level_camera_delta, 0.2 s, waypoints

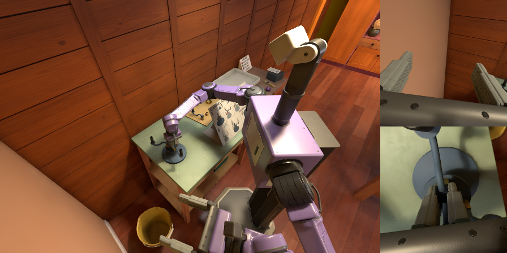R -132 875 676, 0 100 0, -85 0 -52, 17. L -52 455 132, -93 7 35, 36 13 93, 94. Base. Camera 1001, -3 72 69, 100 4 0

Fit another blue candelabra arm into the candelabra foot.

R500499500500500499517 L500500500 B500500500
